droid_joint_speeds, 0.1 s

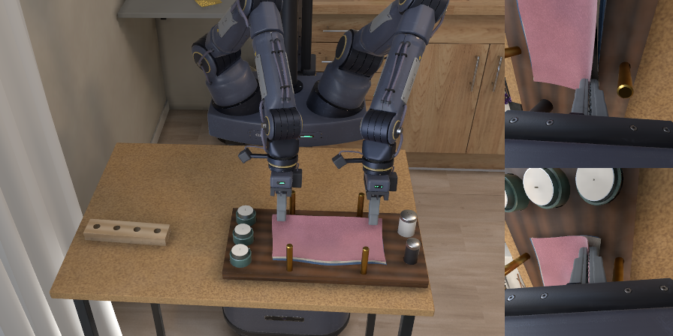R joints -48 60 -36 83 8 39 110, 556 9 57, 26 -1 -97, -97 0 -26, 2. L joints 7 39 9 94 -42 39 -61, 559 221 58, 26 0 -97, -97 1 -26, 2. Torso joints 571. Base. Camera 1628 68 1026, -79 -9 -61, -9 100 -3

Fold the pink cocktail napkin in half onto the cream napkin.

[0.00, 0.00, 0.00, 0.00, 0.00, 0.00, 0.00, 0.85, 0.00, 0.00, 0.00, 0.00, 0.00, 0.00, 0.00, 0.86, 0.000, 0.000, 0.000, 0.00]
